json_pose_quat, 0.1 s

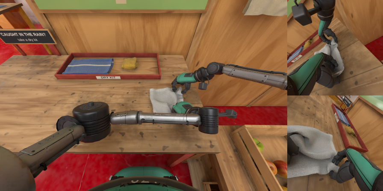R 539 -203 837, 2 0 -100, 54 84 1, 27, tips 15 26 125, 24 69 126, 7 68 125, -10 40 66, -21 39 60. L 371 -183 836, 1 0 -100, -99 -14 -1, 31, tips 15 -25 124, 24 -71 125, 6 -71 125, -10 -40 66, -21 -39 60. Base. Head 0 46. Camera 121 0 1318, 62 0 -78, 0 -100 0
{"right": {"position": [0.539, -0.203, 0.837], "rotation": [0.008, 0.280, 0.960, 0.004], "gripper": 0.027, "thumb": [0.015, 0.026, 0.125], "index": [0.024, 0.069, 0.126], "middle": [0.007, 0.068, 0.125], "ring": [-0.010, 0.040, 0.066], "little": [-0.021, 0.039, 0.060]}, "left": {"position": [0.371, -0.183, 0.836], "rotation": [0.001, -0.755, 0.656, -0.005], "gripper": 0.031, "thumb": [0.015, -0.025, 0.124], "index": [0.024, -0.071, 0.125], "middle": [0.006, -0.071, 0.125], "ring": [-0.010, -0.040, 0.066], "little": [-0.021, -0.039, 0.060]}, "base": [0.000, 0.000, 0.000], "head": [0.001, 0.800]}

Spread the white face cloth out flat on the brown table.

{"right": {"position": [0.540, -0.204, 0.836], "rotation": [0.008, 0.280, 0.960, 0.003], "gripper": 0.018, "thumb": [0.015, 0.031, 0.125], "index": [0.024, 0.063, 0.126], "middle": [0.007, 0.063, 0.125], "ring": [-0.010, 0.041, 0.066]}, "left": {"position": [0.370, -0.183, 0.833], "rotation": [-0.001, -0.755, 0.656, -0.001], "gripper": 0.023, "thumb": [0.015, -0.029, 0.124], "index": [0.024, -0.066, 0.125], "middle": [0.006, -0.067, 0.125], "little": [-0.021, -0.039, 0.059]}}
